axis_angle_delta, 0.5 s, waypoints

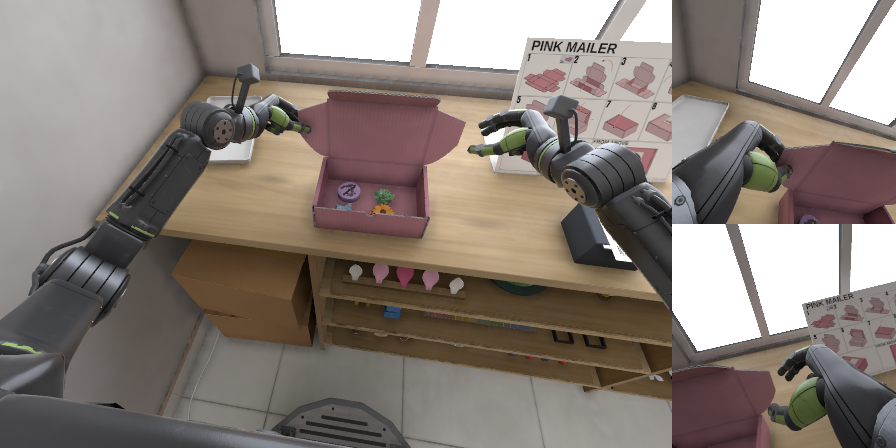R 613 -191 996, 44 66 -61, 89 -43 17, 42, tips 15 19 124, 24 76 125, 6 75 126, -10 40 66, -22 38 59. L 654 155 958, 28 -76 -58, -94 -34 -1, 0, tips 13 -42 123, 22 -53 124, 4 -55 125, -10 -43 56, -22 -42 51. Base. Head 8 53. Camera 96 10 1373, 60 8 -80, 14 -99 0

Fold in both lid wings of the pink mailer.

right position: 3.5 -1.1 -1.9; rotation: 0.70 0.69 0.17 9.5; gripper: 4.2; thumb: 0.0 0.0 0.0; index: 0.0 0.0 0.0; middle: 0.0 0.0 0.0; ring: 0.0 0.0 0.0; little: 0.0 0.0 0.0
left position: 0.0 0.0 -0.1; rotation: -0.16 0.24 0.96 0.7; thumb: 0.6 -2.8 -1.4; index: -0.2 1.4 -0.7; middle: 0.1 1.5 -0.8; ring: 0.0 0.0 0.0; little: 0.0 0.0 0.0
base: -0.1 0.0 0.0
head: 0.1 -0.1
